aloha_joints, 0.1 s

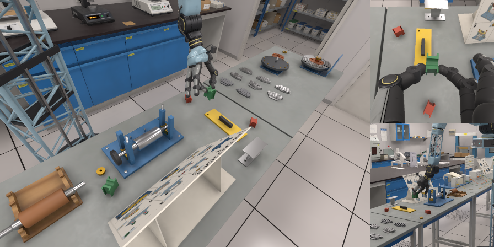R joints -33 72 -7 103 78 -32 83, 702 149 165, 48 -43 -77, -65 -76 2, 22, tips 0 -24 175, 30 95 176, 0 21 177, -30 98 175. Torso joints 918. Camera 700 -562 626, -8 70 -71, 97 20 9
[-0.583, 1.259, -0.116, 1.793, 1.362, -0.567, 1.442, 0.14, 0.000, -0.024, 0.175, 0.030, 0.095, 0.176, 0.000, 0.021, 0.177, -0.030, 0.098, 0.175, 0.918]

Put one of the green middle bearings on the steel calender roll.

[-0.548, 1.188, -0.126, 1.961, 1.140, -0.584, 1.619, 0.04, 0.000, -0.013, 0.171, 0.030, 0.095, 0.176, 0.000, 0.004, 0.171, -0.030, 0.098, 0.175, 0.918]
